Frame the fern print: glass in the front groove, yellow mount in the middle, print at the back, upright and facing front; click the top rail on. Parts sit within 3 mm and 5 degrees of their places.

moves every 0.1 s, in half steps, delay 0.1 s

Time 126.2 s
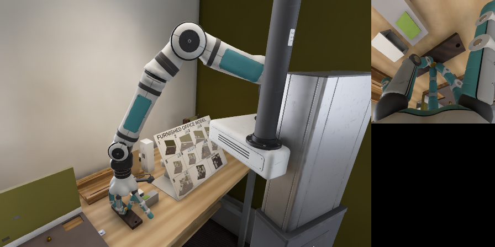C519 R444637394498600498433497426010t500487646i608465634m507511647r492510646l392465634e501489401

R501454499i494502505l506502505
R501426499l506502505
R503404500t500520487m490483488r510487489l506502504
R501392501t500522485i498501501m488482486r511485488l503501502
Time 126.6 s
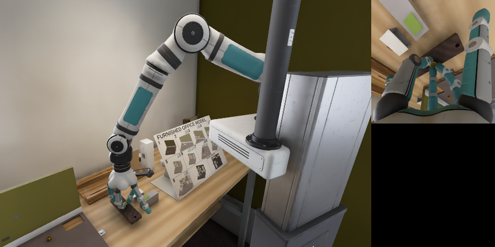C519 R444628394498600498433497426010t500487646i602467639m507510647r492510646l398467638e504482402

R503390500t500524483m487480484r512483486
R503390500t500525482m486479483r513482486l503501502
R501390501i496501502
R503392506501500499500i495501503
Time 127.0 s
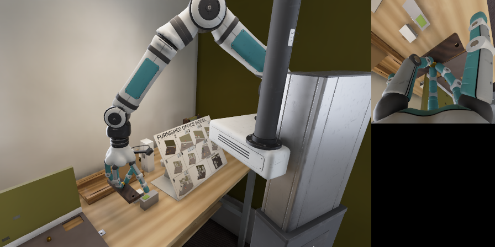C519 R444605394498600498433497426009t500487646i599468640m507510647r493510646l402468641e515467403

R507394513501502499500i495502503
R515402533500508500500i496501502m487479483
R525412554500514500500
R531428573500520500500i497501501
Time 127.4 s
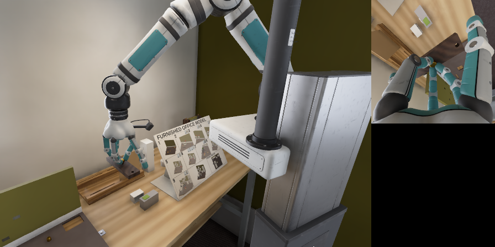C519 R445582397498600498431497428009t500487646i594470643m507510647r493510646l404469642e527456405

R534442584501522499500
R535450588501522499500i497501501
R537452590500524500500
R540456593500524500500
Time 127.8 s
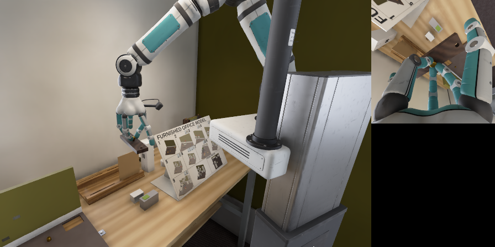C519 R453567417497600499419497442009t500487646i590471645m507510647r493510646l404469642e541447414

R541462594501524499500
R541466594501524499500
R540468595501524499500
R541470597500526500500
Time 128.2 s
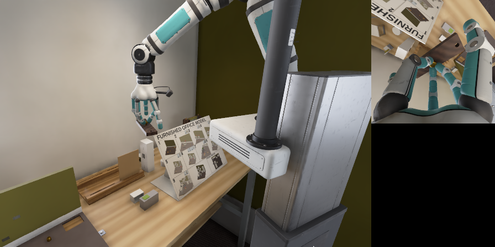C519 R460560435497600499410497456009t500487646i589471645m507510647r493510646l404469642e547444418

R542472595500526500500
R542478595501526499500
R541482597501526499500
R541486600501526499500
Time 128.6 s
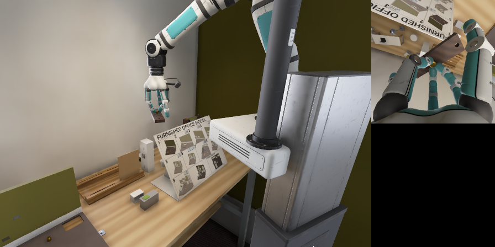C519 R470554459498600499403497476009t500487646i589471645m507510647r493510646l404469642e553442424

R544488600503526500500
R542492598503526500500
R542496598500526500500
R542502598500526500500m488478483
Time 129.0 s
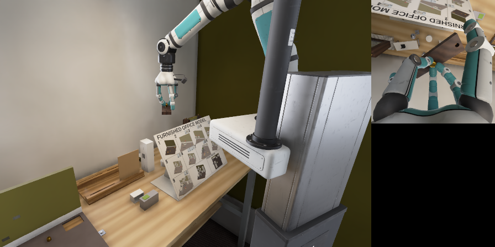C519 R478552479497600500400497493009t500487646i589471645m507510647r493510646l404469642e555443428

R542506598501526499500
R544510597503524500500
R544512597503524500500
R544516597501526499500
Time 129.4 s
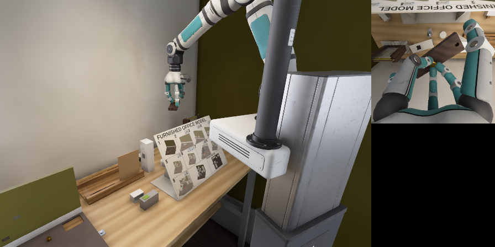C519 R486554501498600500401498513009t500487646i589471645m507510647r493510646l404469642e554446437

R541520597500526500500
R541526594501526501500
R542528593503524500500
R542530593501524499500
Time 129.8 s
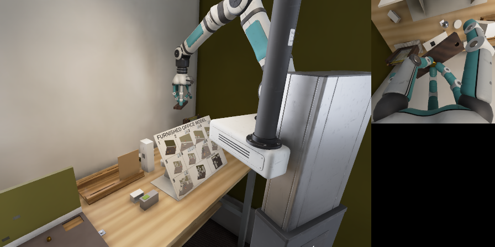C519 R495559522498600500405498532009t500487646i589471645m508510647r493510646l404469642e552451449

R540532593500524500500
R540536593501524501500
R540540590503524500500
R540544587503524500500
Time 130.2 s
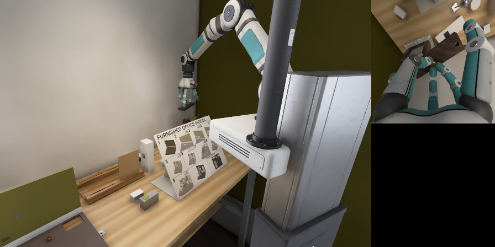C519 R503567543498600501413498549009t500487646i589471645m508510647r493510646l404469642e551460462

R538546585503524500500
R536548580500522500500
R530550566500518500500
R519548540503510500500
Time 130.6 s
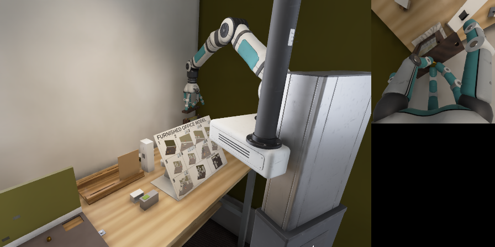C519 R512579564499600501424499565009t500487646i589471645m508510647r493510646l404469642e551478479

R508538514
R503520500
hold
hold
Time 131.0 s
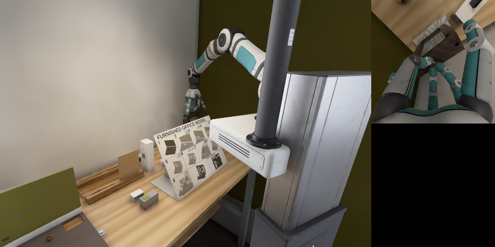C519 R514586567499600502426498567009t500487646i589471645m508510647r493510646l404469642e551481481

hold
hold
R501498496496504504500
R501500496493506507500t501525482r511482485
R504504496494506506500
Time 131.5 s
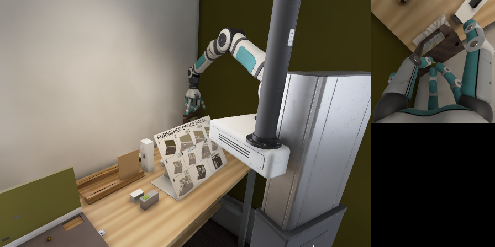C519 R513586567497600500427498568009t500487646i589471645m508510647r493510646l404469642e552482481

R503506497
R503508497499502501500
R503508497
R503508497
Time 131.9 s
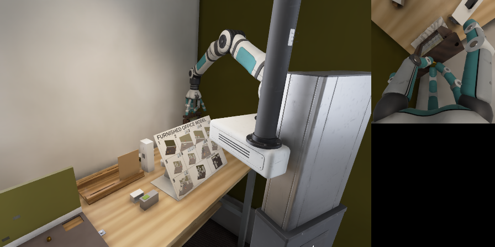C519 R513588567495600498429498570009t500487646i589471645m508510647r493510646l404469642e552482482

R501508499
R501508499
R501506499
R503502497
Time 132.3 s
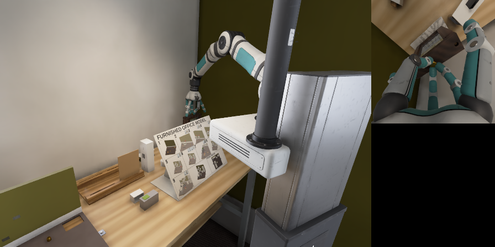C519 R513590566495600498429498570009t500487646i589471645m507510647r493510646l404469642e552484482

hold
hold
R501506499t501525482r512483486
R501512499t501525482
R503516497t501525483
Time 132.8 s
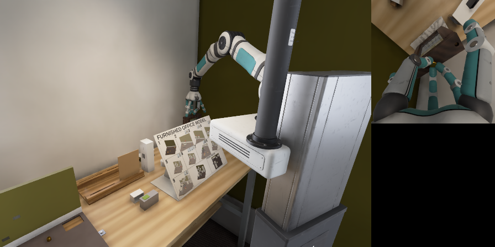C519 R513590567495600498429498570009t500487646i589471645m507510647r493510646l404469642e552484483

R503520497t501525483r511483487
R503524497t501525483
R501526499t500525482m485480484r513483486
R501526499
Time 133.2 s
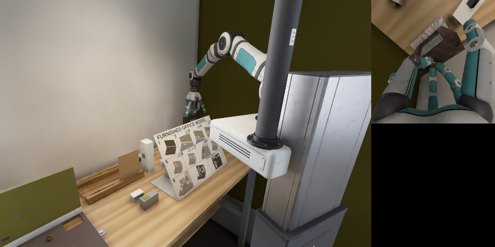C519 R513591567495600498429497570009t500487646i589471645m507510647r493510645l404469642e552484483

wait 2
R501518499
R501510499
R501502499
R503496497
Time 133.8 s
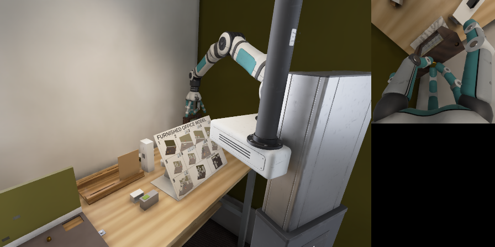C519 R513591567495600498429498570009t500487646i589471645m507510647r493510645l404469642e552484483

R503494497
hold
hold
R501496499
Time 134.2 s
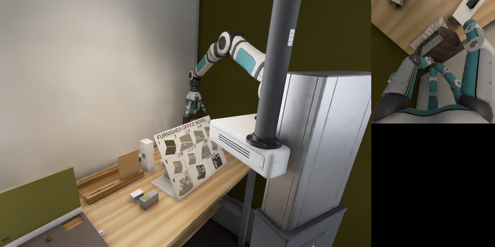C519 R513590566495600498429498570009t500487646i589471645m507510647r493510646l404469642e552484483

Rt500519488m489484488r510486489
R501498499t500507497m496494497r504495497
Rt500499500m500501500r500501500
Rm500501500
R501498499t500500499m500501499r500501499
R503496497t500500499m501501499r500501499
R503490497t500498499m502502500r498502500
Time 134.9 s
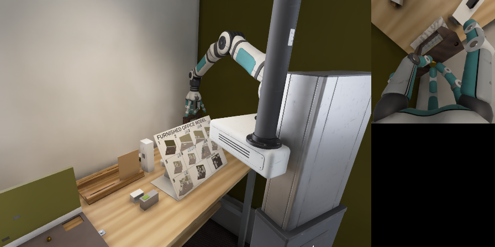C519 R513590566495600498429498570014t500484646i589471645m508512647r492512646l404469642e552483482

R503476497t500493499i508497496m505506500r495506500l494498496
R504458496501500501500t500490500i513496493m506509500r494508501l491497494
R509436483510500504500i513496492m506508500r495507501l488496491
R516420468520500506500t500496501i513496491l490497492
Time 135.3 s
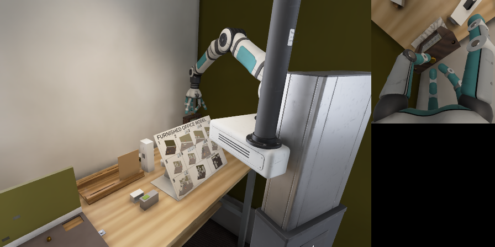C519 R514584566494600499429496570029t500476646i598468640m513518647r487518646l398467638e552481481

R522416454527502507500i511496491m502502500l492498493
R522426451528502509500i509497493r499501500
R518444461524500507500l497499497
R513464473515500504500l496499496
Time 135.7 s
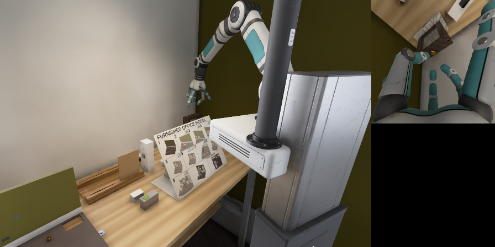C519 R517567557488597519430478568036t500474647i612464630m515521647r485521647l390465632e559459465

R507482487507500502500
hold
hold
Rl496498496
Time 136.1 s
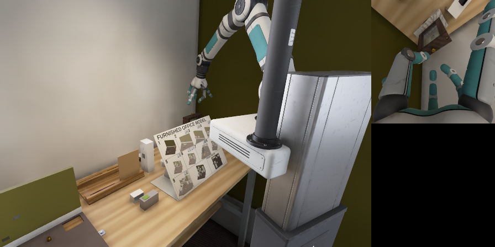C519 R518564555487596524430474567036t500474647i613463629m515521647r485521647l390465632e561454458

hold
Rl497499497
Rl500500499
hold
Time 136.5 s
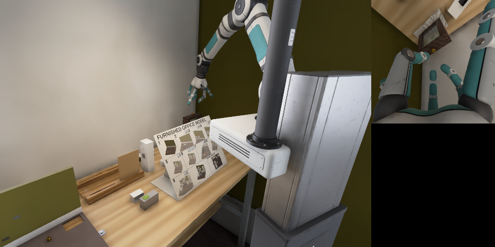C519 R518564555487596524430474567036t500474647i613463629m515521647r485521647l388464630e561454458

Rl499499499
Rl498499498
hold
hold
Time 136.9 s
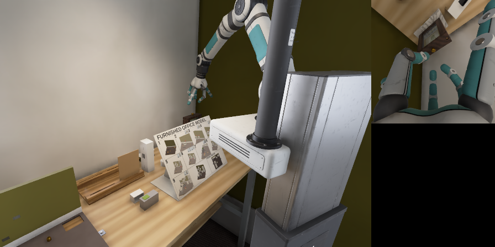C519 R518564555487596524430474567036t500474647i613463629m515521647r485521647l389463630e561454458

Rl499500499
hold
hold
hold
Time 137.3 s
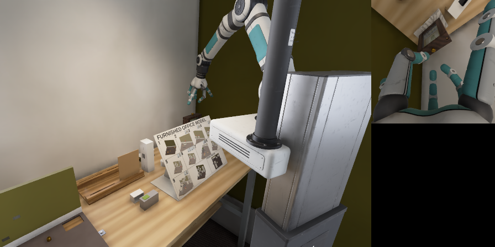C519 R518564555487596524430474567036t500474647i613463629m515521647r485521647l388463629e561454458

done
